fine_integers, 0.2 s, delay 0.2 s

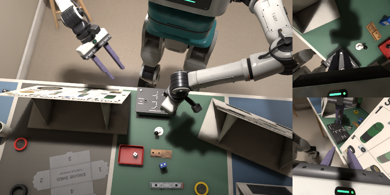R 378 -178 125, 26 65 -72, 93 -38 0, 50. L 442 82 59, 0 0 -100, 95 -33 0, 16. Base. Camera 785 84 1023, -35 -12 -93, -31 95 0
37815,-17847,12471,-21387,-14364,-8666,5029,44190,8212,5858,25570,18232,0,1578,0,0,0

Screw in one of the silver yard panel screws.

37816,-17839,12475,-21386,-14364,-8665,5029,44192,8177,5894,21874,22521,17,0,5,0,-3
